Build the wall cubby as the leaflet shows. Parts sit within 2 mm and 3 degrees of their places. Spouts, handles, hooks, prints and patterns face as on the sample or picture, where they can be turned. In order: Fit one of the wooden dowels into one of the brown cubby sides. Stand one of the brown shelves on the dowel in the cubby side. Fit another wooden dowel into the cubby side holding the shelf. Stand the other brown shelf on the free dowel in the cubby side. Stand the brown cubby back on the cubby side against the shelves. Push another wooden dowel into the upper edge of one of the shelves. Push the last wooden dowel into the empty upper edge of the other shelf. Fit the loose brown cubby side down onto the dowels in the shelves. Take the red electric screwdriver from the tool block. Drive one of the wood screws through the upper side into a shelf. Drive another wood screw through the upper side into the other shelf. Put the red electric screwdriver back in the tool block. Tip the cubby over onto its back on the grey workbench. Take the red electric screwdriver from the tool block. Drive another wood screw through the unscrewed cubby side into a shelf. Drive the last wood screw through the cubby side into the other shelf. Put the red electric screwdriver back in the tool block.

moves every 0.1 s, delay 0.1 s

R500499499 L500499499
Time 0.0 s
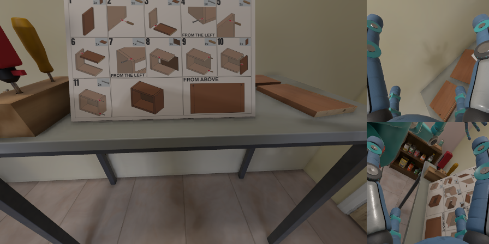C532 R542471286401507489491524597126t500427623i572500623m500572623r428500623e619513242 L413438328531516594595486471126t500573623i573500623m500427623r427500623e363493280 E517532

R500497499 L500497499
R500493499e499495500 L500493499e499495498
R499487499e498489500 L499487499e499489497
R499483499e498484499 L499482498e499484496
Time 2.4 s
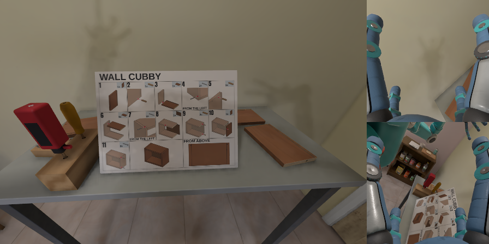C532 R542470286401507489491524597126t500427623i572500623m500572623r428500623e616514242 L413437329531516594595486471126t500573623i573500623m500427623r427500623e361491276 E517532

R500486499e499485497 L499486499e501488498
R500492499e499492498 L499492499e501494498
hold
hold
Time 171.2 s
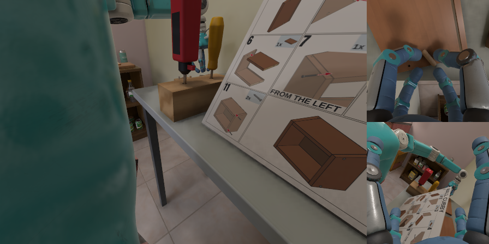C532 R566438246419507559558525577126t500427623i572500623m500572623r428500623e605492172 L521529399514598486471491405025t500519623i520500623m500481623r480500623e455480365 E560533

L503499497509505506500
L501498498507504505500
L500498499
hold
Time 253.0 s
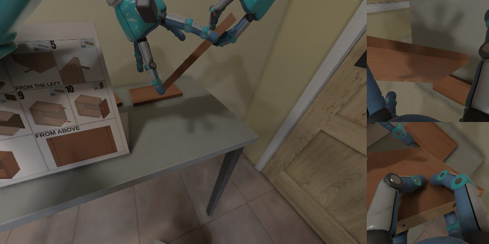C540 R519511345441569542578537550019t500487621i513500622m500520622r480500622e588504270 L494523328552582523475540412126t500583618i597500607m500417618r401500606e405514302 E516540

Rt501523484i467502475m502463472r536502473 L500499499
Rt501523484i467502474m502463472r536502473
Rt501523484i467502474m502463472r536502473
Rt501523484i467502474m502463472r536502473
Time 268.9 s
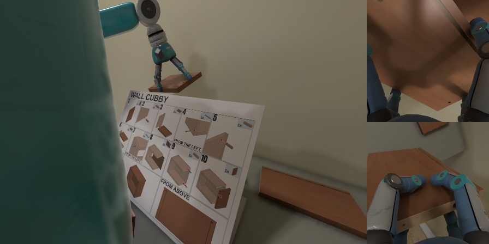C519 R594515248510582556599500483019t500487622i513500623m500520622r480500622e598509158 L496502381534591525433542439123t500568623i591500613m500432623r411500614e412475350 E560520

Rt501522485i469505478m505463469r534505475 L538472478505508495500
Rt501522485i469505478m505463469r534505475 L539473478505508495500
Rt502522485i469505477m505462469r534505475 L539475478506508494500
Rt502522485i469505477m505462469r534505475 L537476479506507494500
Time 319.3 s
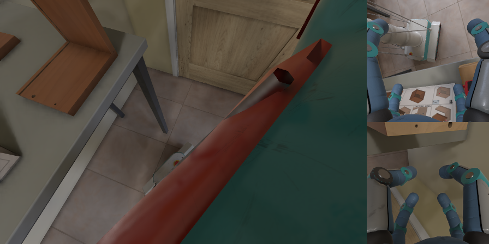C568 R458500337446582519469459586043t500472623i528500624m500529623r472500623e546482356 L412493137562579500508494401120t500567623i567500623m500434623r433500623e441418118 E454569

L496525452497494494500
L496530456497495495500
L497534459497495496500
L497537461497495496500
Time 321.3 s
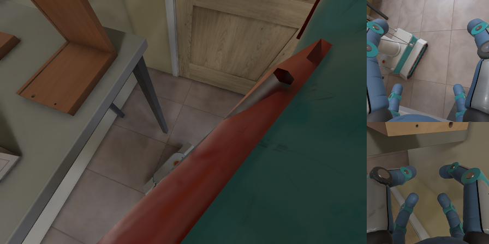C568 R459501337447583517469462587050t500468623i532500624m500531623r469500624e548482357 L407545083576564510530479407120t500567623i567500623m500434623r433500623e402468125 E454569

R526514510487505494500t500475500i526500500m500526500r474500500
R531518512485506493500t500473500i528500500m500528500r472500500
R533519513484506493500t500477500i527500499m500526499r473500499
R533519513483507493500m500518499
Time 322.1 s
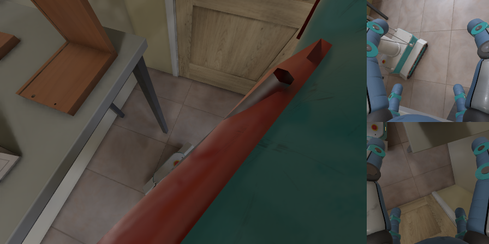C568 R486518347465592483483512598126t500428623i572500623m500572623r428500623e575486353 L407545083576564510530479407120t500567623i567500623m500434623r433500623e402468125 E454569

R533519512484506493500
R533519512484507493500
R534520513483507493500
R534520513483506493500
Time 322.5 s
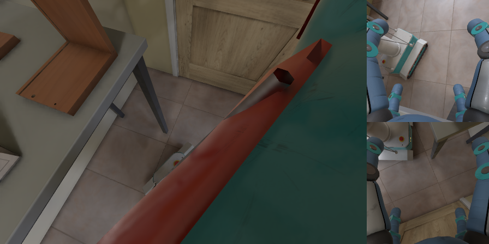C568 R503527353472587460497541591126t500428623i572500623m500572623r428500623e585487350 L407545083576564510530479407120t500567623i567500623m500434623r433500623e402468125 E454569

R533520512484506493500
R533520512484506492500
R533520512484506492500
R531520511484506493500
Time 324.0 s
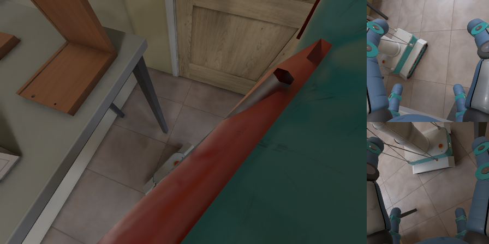C568 R524540360477572434516569570126t500428623i572500623m500572623r428500623e588491347 L407545083576564510530479407120t500567623i567500623m500434623r433500623e402468125 E454569

hold
hold
hold
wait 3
L503499499496500502500
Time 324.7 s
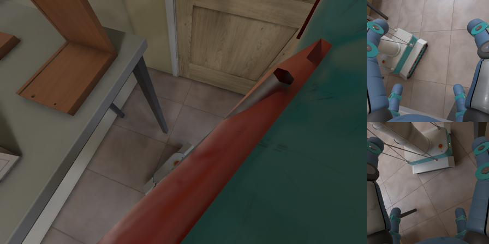C568 R523540360477572434516569570126t500428623i572500623m500572623r428500623e588491347 L407545083576564510530479407120t500567623i567500623m500434623r433500623e402468125 E454569

L506499498492500504500e503478496
L509498497489499507500
L510498496487499508500
L511499497485499509500
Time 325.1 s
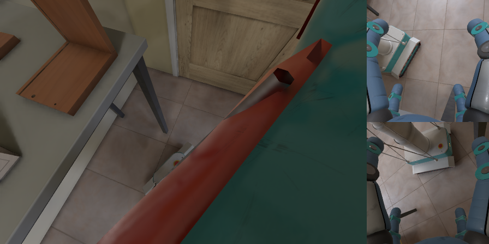C568 R523540360477572434516569570126t500428623i572500623m500572623r428500623e588491347 L411545082570571500533468411120t500567623i567500623m500434623r433500623e404456124 E454569

L511499497485499509500
L511498497486499509500
L510498497487500508500
L508499498489500506500
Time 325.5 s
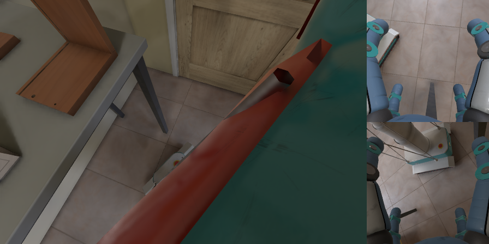C568 R523540360477572434516569570126t500428623i572500623m500572623r428500623e588491347 L415545080561578487539455419120t500567623i567500623m500434623r433500623e407444123 E454569

L506499498492499504500
L503499499496499502500
L501499499499500501500
hold
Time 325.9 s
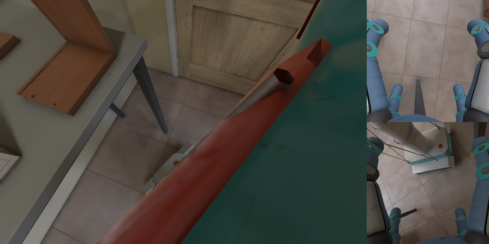C568 R523540360477572434516569570126t500428623i572500623m500572623r428500623e588491347 L417545080557579479542450424120t500567623i567500623m500434623r433500623e408441123 E454569

hold
L489498500503504500500
L477498501505509501500
L467498501507512501500
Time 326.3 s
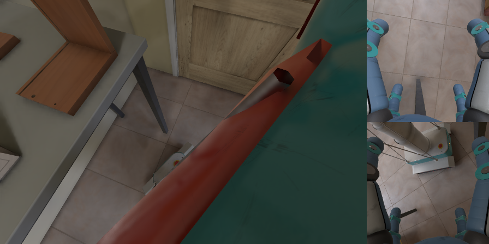C568 R523540360477572434516569570126t500428623i572500623m500572623r428500623e588491347 L412545080555581478537453420120t500567623i567500623m500434623r433500623e408442123 E454569

L461497501509514501500
L458497502510516502500
L458497503510516502500
L459497504510516502500
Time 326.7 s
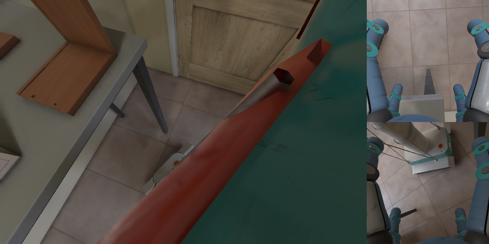C568 R523540360477572434516569570126t500428623i572500623m500572623r428500623e588491347 L396544081549584478521465409120t500567623i567500623m500434623r433500623e406445124 E454569

L460498506510516502500
L462497508509516502500
L464497511508516502500
L466497513508517503500
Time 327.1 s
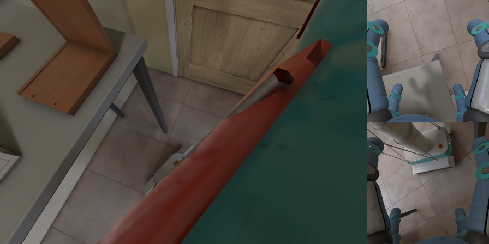C568 R523540360477572434516569570126t500428623i572500623m500572623r428500623e588491347 L377543084541589480496480402120t500567623i567500623m500434623r433500623e403450126 E454569

L467497515508517503500
L467497518508516503500
L468497519508516503500
L470497521508517504500
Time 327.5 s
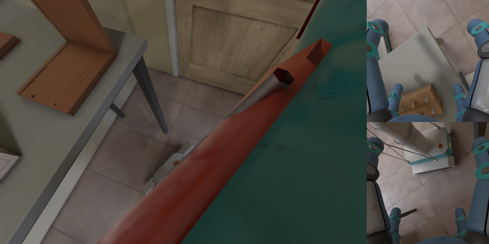C568 R523540360477572434516569570126t500428623i572500623m500572623r428500623e588491347 L362542092532593482472492404120t500567623i567500623m500434623r433500623e400454128 E454569

L471497523508517504500
L471497525507517504500
L472498528507516504500
L474497530507516504500
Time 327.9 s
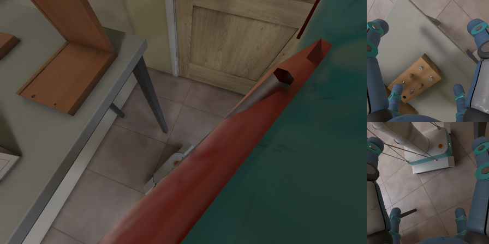C568 R523540360477572434516569570126t500428623i572500623m500572623r428500623e588491347 L351542102524596485451499413120t500567623i567500623m500434623r433500623e398456130 E454569

L476497532506517504500
L478497536506517505500e495496507
L479497539506517505500e496495507
L481497542506517505500e497495506
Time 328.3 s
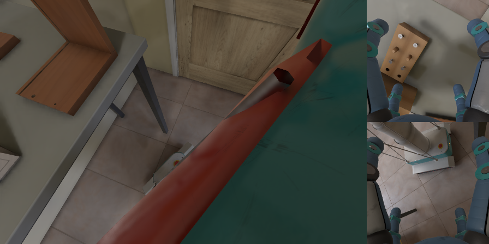C568 R523540360477572434516569570126t500428623i572500623m500572623r428500623e588491347 L340541117514599490431503428120t500567623i567500623m500434623r433500623e396454133 E454569

L484498545506517505500
L485497547506516506500
L486497546505515506500
L489497539504513505500
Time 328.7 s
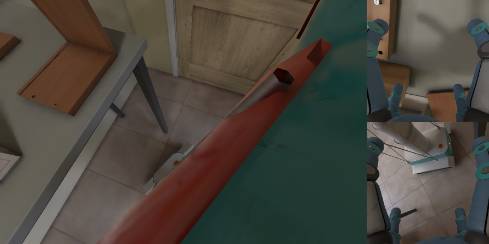C568 R523541360477572434516569570126t500428623i572500623m500572623r428500623e588491347 L332541137504600496415502448120t500567623i567500623m500434623r433500623e394453135 E454569

L493498528503510503500
L496498514502505502500
hold
hold
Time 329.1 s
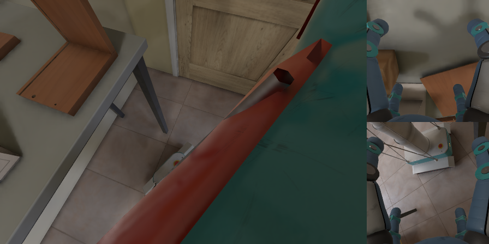C568 R523541360477572434516569570126t500428623i572500623m500572623r428500623e588491347 L329540147500600500409500459120t500567623i567500623m500434623r433500623e393454136 E454569

L501499499
hold
hold
hold
L501499499
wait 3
E506498
E522490
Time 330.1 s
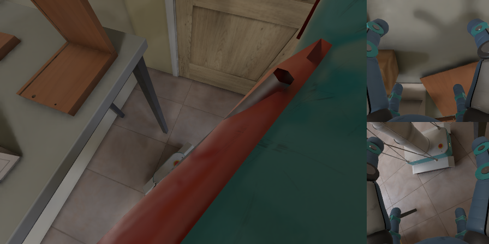C568 R523541360477572434516569570126t500428623i572500623m500572623r428500623e588491346 L330540147500600500409500458120t500567623i567500623m500434623r433500623e393454136 E454569

E547478
E576465
E604452
E629441
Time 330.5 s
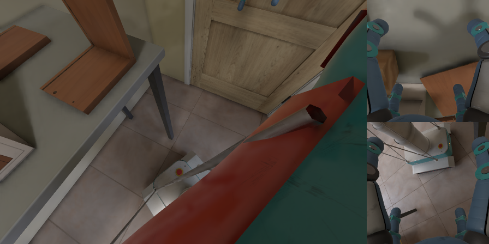C563 R549542350463572441531569565126t500428623i572500623m500572623r428500623e610493323 L314542184500600500402500479120t500567623i567500623m500434623r433500623e374455160 E467563

E648432
E661426
E667424
E666424
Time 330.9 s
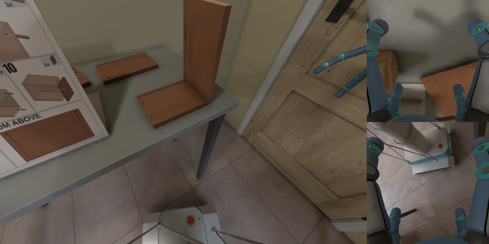C546 R608547294435572475564569534126t500428623i572500623m500572623r428500623e640497237 L320546302500600500409500541120t500567623i567500623m500434623r433500623e354460246 E503546

E659427
E644434
E624443
E598455
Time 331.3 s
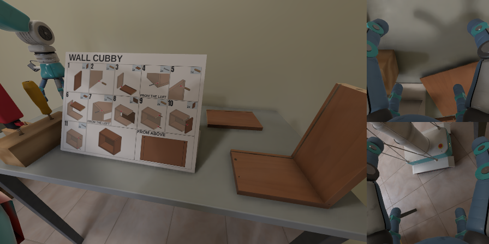C528 R623553210434572521571569486126t500428623i572500623m500572623r428500623e612503145 L403552397500600500455500589120t500567623i567500623m500434623r433500623e395466333 E542528

E568469
hold
hold
hold
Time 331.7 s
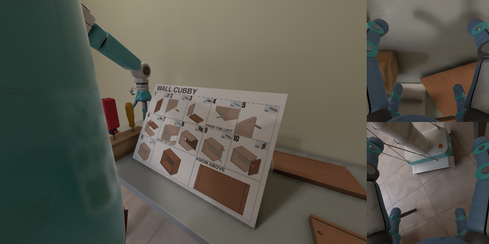C521 R612555175442572539564569466126t500428623i572500623m500572623r428500623e583506116 L455555417500600500483500598120t500567623i567500623m500434623r433500623e429468358 E559521

hold
hold
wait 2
L496499498500496500500t500495500i494500500m500505500r506500500
L492500496500490500500t500489500i488500500m500511500r512500500
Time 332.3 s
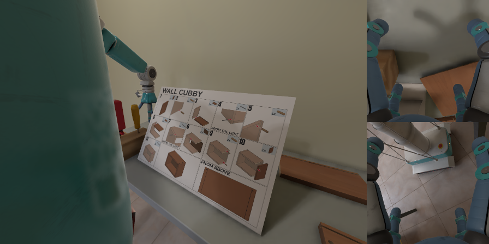C520 R612555174443572540563569466126t500428623i572500623m500572623r428500623e582506115 L457555417500600500482500598118t500566624i565500623m500435623r434500623e430468358 E559521

L488499495500486500500t500489500i488500500m500511500
L486499494500484500500t500492500i489500500m500511500r511500500
L485499493500482500500t500495500i488500500m500511500r511500500
L485499493500482500500t500496500i488500500m500511500r512500500
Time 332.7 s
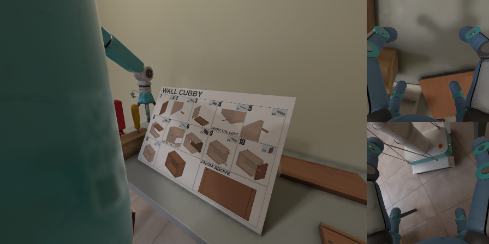C520 R612555174443572540563569466126t500428623i572500623m500572623r428500623e582506115 L452555415499600500462500593095t500555624i553500623m500446623r446500623e426466357 E559521

L486499493500482499500t500495500i488500500m500511500r512500500
L485499494500482499500t500493500i488500500m500511500r512500500
L485500493500482500500t500491500i488500500m500512500r512500500
L485500493500482500500t500491500i488500500m500512500r512500500
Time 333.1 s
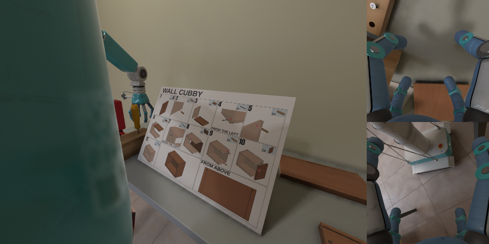C520 R612555174443572540563569466126t500428623i572500623m500572623r428500623e582506115 L446555412500600500438500579076t500548624i539500623m500459623r460500623e423463355 E559521

L485500493500482500500t500491500i488500500m500512500r512500500
L485499494500482500500t500488500i487500500m500513500r513500500
L486499494500483500500t500488500i487500500m500513500r513500500
L485499493500482500500t500487500i492500500m500512500r512500500
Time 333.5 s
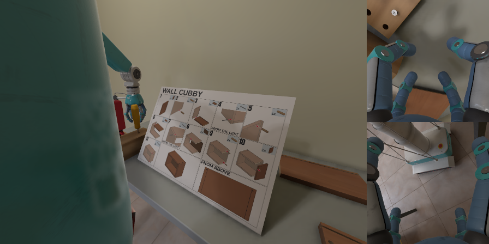C520 R612555174443572540563569466126t500428623i572500623m500572623r428500623e582506115 L439556410500600500419499559050t500536624i525500624m500473624r474500624e421460353 E559521

L485499493500482499500t500487499i494500499m500507499r506500499
L485499493500482499500t500487499i496500499m500505499r504500499
L485499494500482500500t500493497i488500495m500512495r512500495
L486500494500482500500t500498500i498500500m500502500r501500500
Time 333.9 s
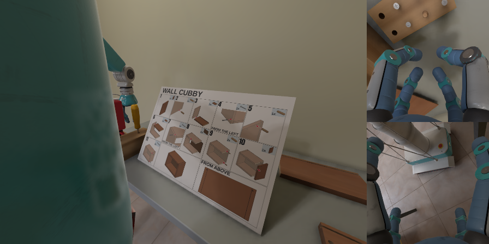C520 R612555174443572540563569466126t500428623i572500623m500572623r428500623e582506115 L433556407500600500406500535025t500520623i518500623m500482623r482500623e418457351 E559521

L486500493500483500500t500496499i495500498m500506498r505500498
L485499493500483500500t500488495i486500492m500514492r514500492
L485499493500483500500t500499501i502500501m500498501r498500501
L486499494500483500500t500496498i494500497m500506497r506500497
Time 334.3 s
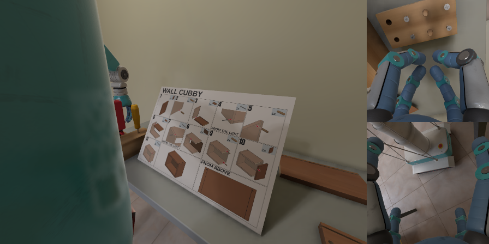C520 R612555174443572540563569466126t500428623i572500623m500572623r428500623e582506116 L427556404500600500400500509007t500512620i508500619m500492619r492500619e417455349 E559521

L489499495500486500500t500505503i509500504m500491504r491500504
L492499496500490500500i507500503r493500503
hold
hold
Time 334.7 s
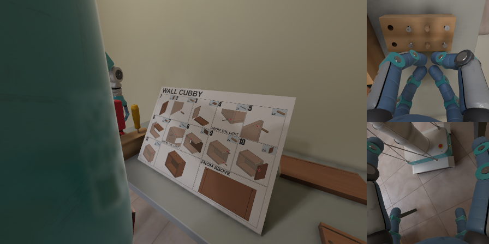C520 R612555174443572540563569466126t500428623i572500623m500572623r428500623e582506116 L423556402499600500400499490017t500516622i514500622m500486622r486500622e416454348 E559521

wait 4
L500499500
hold
L500499500
hold
L500501500
L500510500
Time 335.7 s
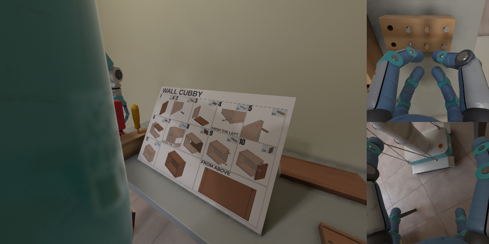C520 R612555174443572540563569466126t500428623i572500623m500572623r428500623e582506115 L423556402499600500400499491020t500517623i516500623m500484623r484500623e416454349 E559521

L500519499
L501522499
L500521499
L499518499
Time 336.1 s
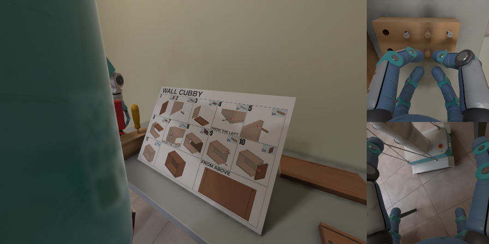C520 R612555174443572540563569466126t500428623i572500623m500572623r428500623e582506115 L423564402499600500400500491020t500517623i516500623m500484623r484500623e418460351 E559521

L500514500
L500508500
hold
hold
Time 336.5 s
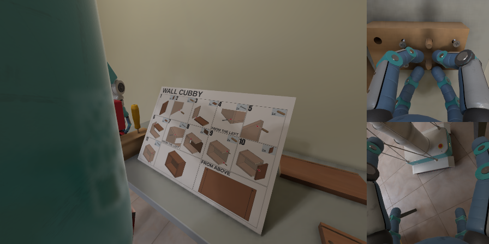C520 R612555174443572540563569466126t500428623i572500623m500572623r428500623e581506116 L423569402499600500400499491020t500517623i516500623m500484623r484500623e419463353 E559521

hold
Lt500499501i500500501m500500501r501500501
Lt500496500i496500500m500504500r504500500
Lr505500500
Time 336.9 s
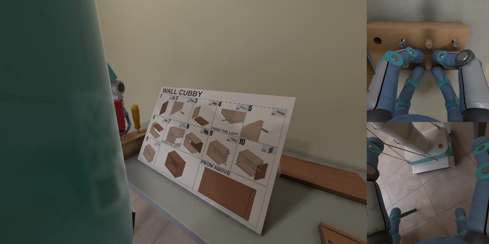C520 R612555174443572540563569466126t500428623i572500623m500572623r428500623e582506116 L423569402499600500400500491018t500516623i516500623m500484623r484500623e419463353 E559521

Lt500495500i495500500m500505500r506500500
Lt500496500i496500500m500505500r505500500
Lt500496500i496500500r505500500
Lt500495500i495500500m500505500r501500500
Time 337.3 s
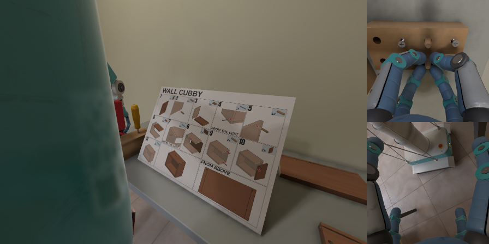C520 R612555174443572540563569466126t500428623i572500623m500572623r428500623e582506116 L423569402499600501400499491009t500511623i511500623m500489623r489500624e419463353 E559521

Lt500495500i495500500m500505500
Lt500501500i497500500m500501500r499500499
Lt500492495i489500493m500512493r513500493
L500501499t500482487i475500481m500526480r527500481
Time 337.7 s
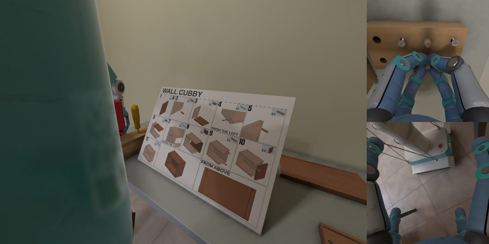C520 R612555174443572540563569466126t500428623i572500623m500572623r428500623e582506116 L423569402499600501400499491005t500509624i509500624m500491624r489500623e419463353 E559521

Lt500474479i466500468m500535468r536500469
Lt500474479i467500468m500534468
Lt500475480i467500469
Li468500470
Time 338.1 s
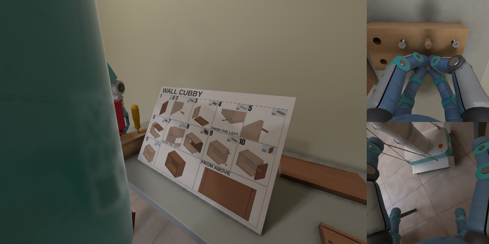C520 R612555174443572540563569466126t500428623i572500623m500572623r428500623e582506115 L423570402499600500400499491001t500507622i507500622m500493622r492500622e419463353 E559521

hold
hold
hold
hold
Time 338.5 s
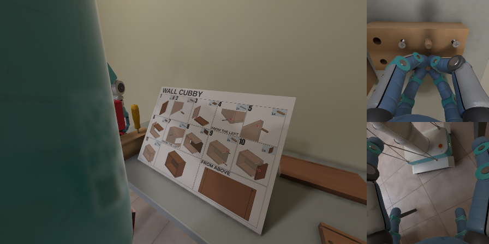C520 R612555174443572540563569466126t500428623i572500623m500572623r428500623e582506115 L423570402499600500400499491001t500507622i507500622m500493622r492500622e419463353 E559521

hold
L500490500
L500481500
L499478499
